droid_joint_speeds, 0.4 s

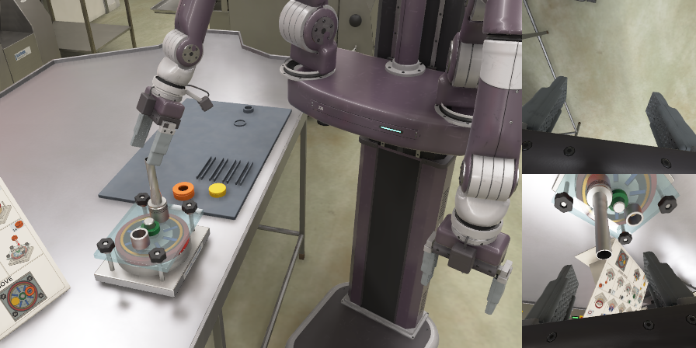R joints 20 5 42 107 -2 -3 1, 452 -332 1072, 46 -17 -87, 34 94 0, 78. L joints 21 26 27 108 0 19 -21, 377 311 993, 0 0 -100, 0 100 0, 94. Torso joints 828. Base. Camera 1026 430 1630, -64 -52 -56, -61 79 -3

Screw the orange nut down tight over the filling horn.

[0.00, -0.10, 0.28, 0.20, -0.05, -0.93, 0.06, 0.17, 0.00, 0.00, 0.00, 0.00, 0.00, 0.00, 0.00, 0.00, 0.002, 0.000, 0.000, 0.000]
